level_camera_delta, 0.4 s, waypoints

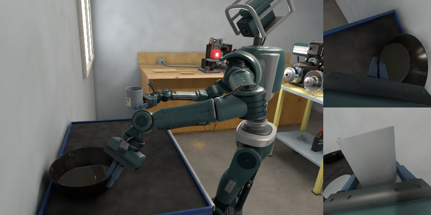R -143 410 1176, -84 13 -53, -54 -1 84, 89. L -142 439 568, -48 84 -24, -82 -33 48, 3. Camera 483, 1 34 94, 100 -3 0

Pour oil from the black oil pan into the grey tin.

R501499500500500501485 L501504499500500501497
